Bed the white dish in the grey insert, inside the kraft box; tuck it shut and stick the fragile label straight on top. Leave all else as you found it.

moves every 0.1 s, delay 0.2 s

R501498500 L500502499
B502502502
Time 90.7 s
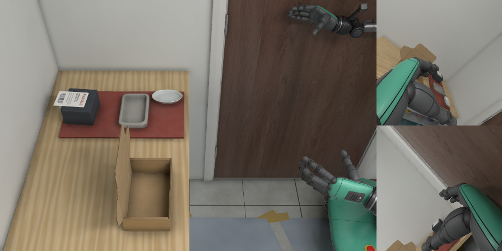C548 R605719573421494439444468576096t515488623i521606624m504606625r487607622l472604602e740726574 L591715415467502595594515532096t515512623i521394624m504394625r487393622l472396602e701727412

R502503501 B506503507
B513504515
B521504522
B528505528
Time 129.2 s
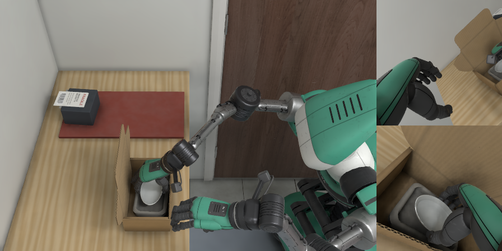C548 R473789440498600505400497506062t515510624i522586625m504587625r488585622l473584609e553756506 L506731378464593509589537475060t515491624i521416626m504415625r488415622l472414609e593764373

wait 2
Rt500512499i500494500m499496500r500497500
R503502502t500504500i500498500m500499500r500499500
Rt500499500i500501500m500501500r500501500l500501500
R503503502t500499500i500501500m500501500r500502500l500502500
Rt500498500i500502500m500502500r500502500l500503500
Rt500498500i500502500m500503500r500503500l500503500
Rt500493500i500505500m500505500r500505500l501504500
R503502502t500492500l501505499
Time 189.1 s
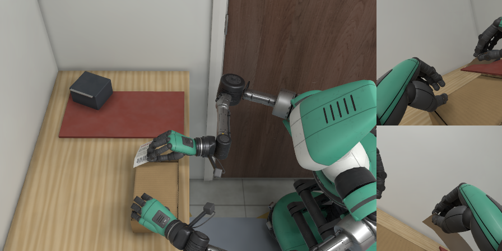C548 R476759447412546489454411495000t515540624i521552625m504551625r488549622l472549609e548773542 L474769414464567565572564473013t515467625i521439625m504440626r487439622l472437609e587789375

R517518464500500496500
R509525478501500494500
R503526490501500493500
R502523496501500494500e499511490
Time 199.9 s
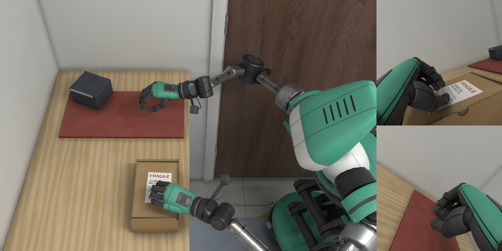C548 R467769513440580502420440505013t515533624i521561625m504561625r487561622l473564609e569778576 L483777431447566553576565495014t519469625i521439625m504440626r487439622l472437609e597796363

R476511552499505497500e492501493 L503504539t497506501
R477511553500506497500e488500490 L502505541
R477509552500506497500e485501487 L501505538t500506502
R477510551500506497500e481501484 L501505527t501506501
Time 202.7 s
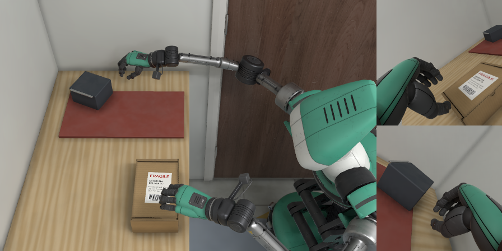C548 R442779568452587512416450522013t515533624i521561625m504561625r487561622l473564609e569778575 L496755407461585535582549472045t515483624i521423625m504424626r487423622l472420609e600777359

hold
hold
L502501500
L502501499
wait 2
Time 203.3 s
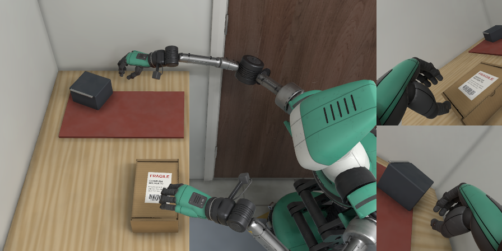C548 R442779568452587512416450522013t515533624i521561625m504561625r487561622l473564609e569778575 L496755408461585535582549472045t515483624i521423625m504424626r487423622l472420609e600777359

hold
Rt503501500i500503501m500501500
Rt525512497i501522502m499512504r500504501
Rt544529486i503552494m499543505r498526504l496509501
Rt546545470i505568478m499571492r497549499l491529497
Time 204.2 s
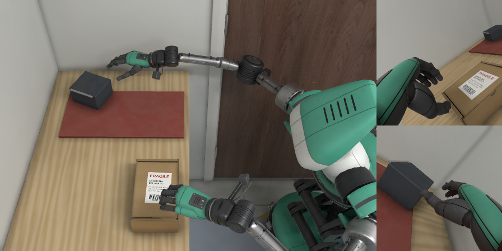C548 R442779568452587512416450522039t569575598i525629610m503630621r484610621l464592606e569778575 L496755407461585535582549472045t515483624i521423625m504424626r487423622l472420609e600777359

Rt497497505i501496504m500477516r501492507l499504496
Rt494488514i502486512m500428520r503451522l502483511
Rt486482517i503479516m501397484r506407500l511440510
Rt477481514i502477514m501418446r507408454l518420480
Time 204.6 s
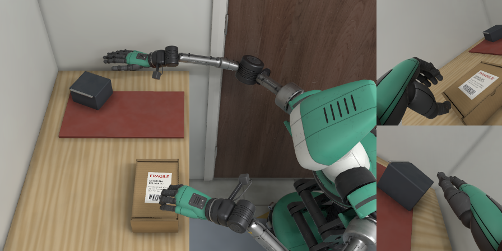C548 R442779568452587512416450522025t559602576i527639601m504645610r483640603l459618590e569778575 L496755407461585535582549472045t515483624i521423625m504424626r487423622l472420609e600777359

Rt480487507m501460444r505446438l514440454
Rt489493502i500492504l509477458
Rt497497501i500496502m500499493r500501486l503498482
Rm500501495r500500497l501501495
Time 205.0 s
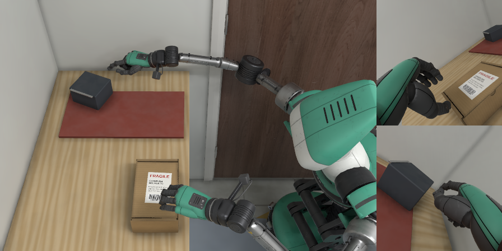C548 R442779568452587512416450522000t536582594i529614619m505540575r490537573l475538576e569778575 L496755407461585535582549472045t515483624i521423625m504424626r487423622l472420609e600777359

R501504501t500499501l501501496
R499511501499498500500t500499500r500500499
R496520502499496500500t499499500
R495526502500495500500 L502500501
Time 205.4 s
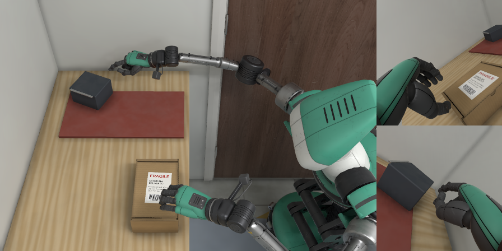C548 R442780568452587512416450522000t533579595i529610621m505540565r490537559l478537556e569779575 L496755407461585535582549472045t515483624i521423625m504424626r487423622l472420609e600777359

R495525500500495500500
R495515495
R497506489500498501500
R500502484500498501500
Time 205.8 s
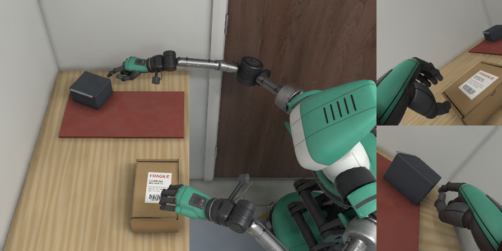C548 R439788569452587509415451516000t532578595i529610621m505540564r490537558l478537555e569781575 L496755407461585535582549472045t515483624i521423625m504424626r487423622l472420609e600777359

R504501482500497500500
R507501476499495500500
R509500469500493500500i503499501
R508500463500491500500i508498501e487500487
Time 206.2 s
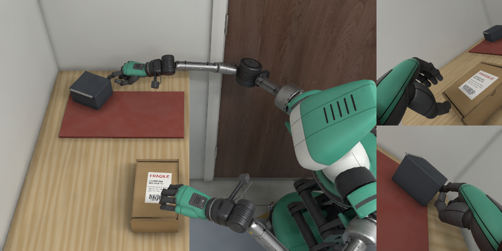C548 R438790564451587508414450515000t532578595i525611621m505540564r490537558l478537555e568782575 L496755407461585535582549472045t515483624i521423625m504424626r487423622l472420609e600777359

R504498459500489501500i512497502
R501498458501489501500i515496502
R498499460501489500500i514496501
R495499463501489500500i513498500
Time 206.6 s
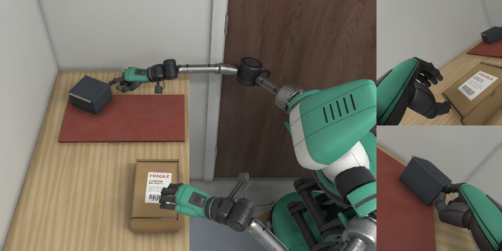C548 R439790554450587504414450510000t532578595i520612621m505540564r490537558l478537555e568781575 L496755408461585535582549471045t515483624i521423625m504424626r487423622l472420609e600777359

R491500465501489500500i511497500
R488501465500490500500
R486502465500490500500
R484503468501490500500
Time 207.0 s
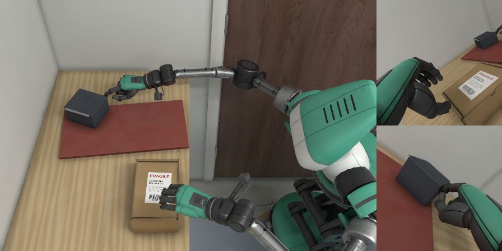C548 R437790543450587500413450501000t532578595i525609622m505540564r490537558l478537555e564781571 L496755407461585535582549472045t515483624i521423625m504424626r487423622l472420609e600777359

R486502475502491500500i511500499
R489503479501493500500i512502499
R493504484501495499500i512504498
R498504488501496499500i510505498
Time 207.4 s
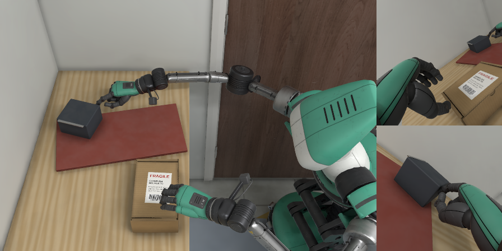C548 R430789532450586494414449492000t532578595i527605622m505540564r490537558l478537555e557781563 L497755407461585535582549472045t515483624i521423625m504424626r487423622l472420609e600777359

R501503492
Ri508505498
Ri507505497
Ri507506497
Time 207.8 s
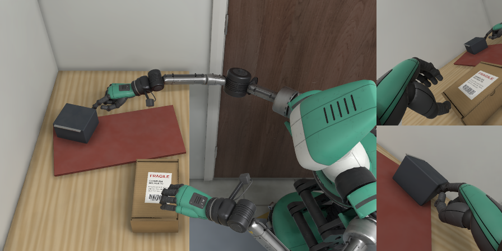C548 R427789529450586493414449490000t532578595i532607622m505540564r490537558l478537555e555781560 L496755407461585535582549472045t515483624i521423625m504424626r487423622l472420609e600777359

hold
Ri506506497
Ri505506497
Ri504506497
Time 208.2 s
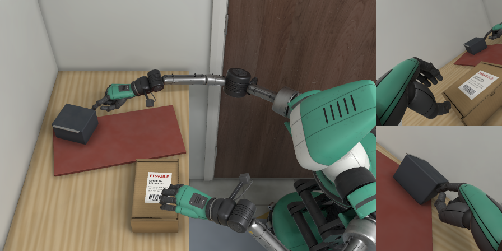C548 R427790529450586493414449489000t532578595i533608622m505540564r490537558l478537555e555781560 L496755407461585535582549472045t515483624i521423625m504424626r487423622l472420609e600777359

Ri503506497
Ri502506497
Ri501506497
Ri501506498
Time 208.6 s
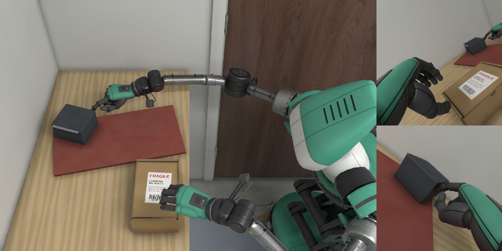C548 R427790528450586493414450489000t532578595i534609621m505540564r490537558l478537555e555781560 L496755407461585535582549472045t515483624i521423625m504424626r487423622l472420609e600777359

Ri500506498
Ri500506498
Ri499505498
Ri498504498 Lt501500500i500499500
Ri498504499 Lt518491500i501489500m499493501r500499500
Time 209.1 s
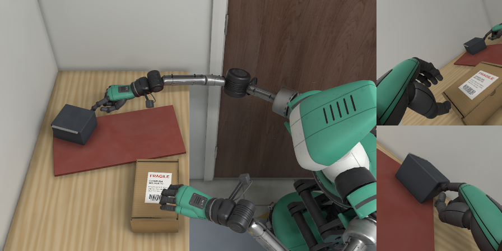C548 R427790528451587493414450488000t532578595i532611621m505540564r490537558l478537555e555781559 L496755407461585535582549472045t515483624i521423625m504424626r487423622l472420609e600777359

Ri498502499 Lt543470492i502464494m499480502r499486501l499496499
Ri499501500 Lt552449475i504450484m500446493r498461496l495485496
Ri500499500 Lt534435459i505449473m500440484r496444484l491471488
Ri500497501 Lt499438456i503470480m501449476r497455481l490467481
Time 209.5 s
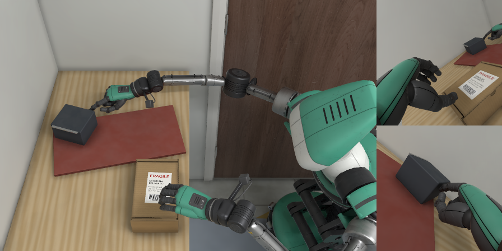C548 R427790527451587493414450488000t532578595i529614620m505540564r490537558l478537555e555781559 L496755407461585535582549472047t546467622i522400624m504410628r487414623l471418609e600777359

Ri500496501 Lt486460470i502485488r498476485l493473481
Ri500497501 Lt488482487i500495495r499492493l497487489
Lt496500501i496510509m500507506r500500499
Lt497516511i490541526m499548521r501528515l501509507
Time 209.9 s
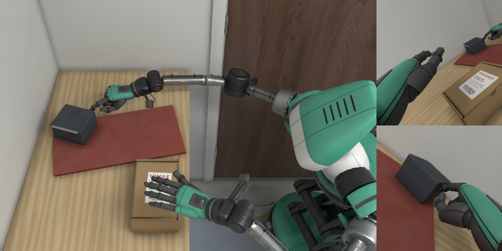C548 R427790528451587493414450488000t532578595i529611621m505540564r490537558l478537555e555781559 L496755407461585535582549472030t560399575i526359600m504350605r483362605l461381589e600777359

Lt488531514i491571526m500592503r504572511l506546516
Lt476542507i496574512m502593464r506592475l514575494
Lt468543495i499548501m503557453r506567449l515567468
Lt477529494i501521497m502517468r503528457l518533461
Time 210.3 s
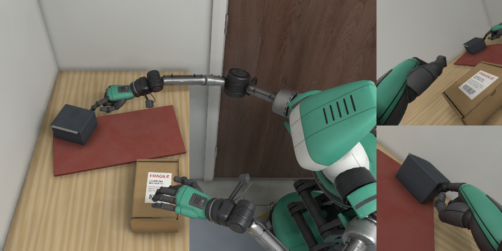C548 R427790528451587493414450488000t532578595i529610621m505540564r490537558l478537555e555781559 L496755407461585535582549472000t554412586i517399626m503400625r484393619l462394598e600777359

Lt488514495i500507498
Lt495503497i501504499m500500494r500501494l501501491
L502500504t498502499i500504499r500499495l501500495
L500501514499500501500t498502499m500500497r500499496l500500496
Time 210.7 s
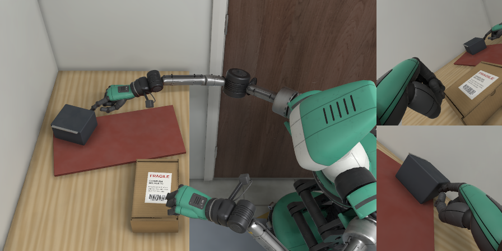C548 R427790528451587493414450488000t532578595i529610621m505540564r490537558l478537555e555781559 L496755407461585535582549472000t524454582i517449626m506456578r490461571l478461564e600777359

L498503528499501503500
L496504545498502504500t498501500e480501519
L494506557498502504500i500501500e477500524
L494506563498502505500e474500528
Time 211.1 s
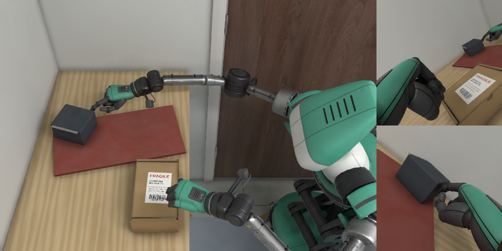C548 R427790528451587493414450488000t532578595i529610621m505540564r490537558l478537555e555781559 L495756414460585534581551471000t522455580i517451625m506456574r490460566l478461560e599777360

L494507563498503505500e474502530
L494510562498503505500e474504532
L493512560499503505500e476505533
L495517559499503505500
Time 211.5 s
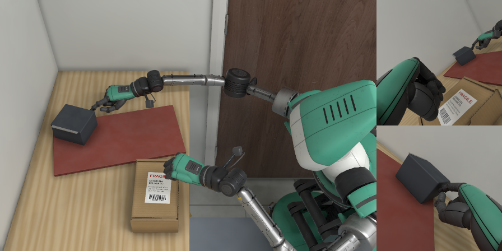C548 R427790528451587493414450488000t532578595i529610621m505540564r490537558l478537555e555781559 L492758435456584533578554467000t521456580i517452624m506456574r490460566l478461560e592776368

L495521557499502505500
L495526557499502505500
L495529555499502505500
L496531552499503505500e486517533
